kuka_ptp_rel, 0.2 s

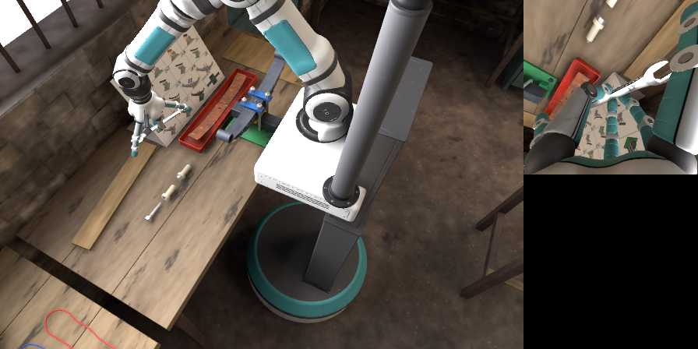R joints -19 29 108 -9 42 41, 553 143 1046, 4 -9 -99, 96 -27 6, 20, tips 0 -9 147, 112 -37 129, 11 20 151, -11 20 151, -112 -37 129. Torso joints 811. Base. Camera -76 649 1923, 24 -48 -85, -90 -44 0

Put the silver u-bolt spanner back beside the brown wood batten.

PTP_REL {A1 -0.13, A2 4.37, A3 -4.34, A4 -0.66, A5 0.97, A6 9.56}
GRIP(5.1)
